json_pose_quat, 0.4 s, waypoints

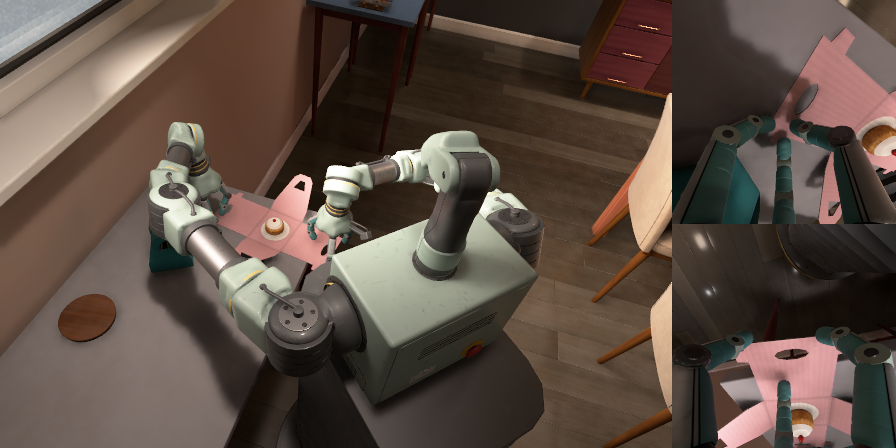R 392 -41 800, 8 3 -100, 1 100 3, 81, tips 0 -48 146, 45 23 147, -42 24 147. L 617 189 800, -18 -13 -98, 12 -99 11, 19, tips 0 16 146, 18 -10 147, -14 -8 146. Base. Camera -257 374 1751, 55 -37 -75, -47 -88 8
{"right": {"position": [0.392, -0.041, 0.800], "rotation": [0.038, 0.008, 0.999, 0.015], "gripper": 0.081, "thumb": [0.000, -0.048, 0.146], "index": [0.045, 0.023, 0.147], "middle": [-0.042, 0.024, 0.147]}, "left": {"position": [0.617, 0.189, 0.800], "rotation": [0.060, 0.992, 0.056, -0.092], "gripper": 0.019, "thumb": [0.000, 0.016, 0.146], "index": [0.018, -0.010, 0.147], "middle": [-0.014, -0.008, 0.146]}, "base": [0.000, 0.000, 0.000]}

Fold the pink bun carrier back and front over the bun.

{"right": {"position": [0.394, -0.040, 0.827], "rotation": [0.052, 0.019, 0.998, 0.030], "gripper": 0.080, "thumb": [0.000, -0.048, 0.147], "index": [0.039, 0.026, 0.147], "middle": [-0.041, 0.024, 0.147]}, "left": {"position": [0.613, 0.186, 0.830], "rotation": [0.061, 0.992, 0.056, -0.093], "gripper": 0.004, "thumb": [0.000, 0.016, 0.147], "index": [0.012, -0.007, 0.146], "middle": [-0.013, -0.008, 0.147]}}
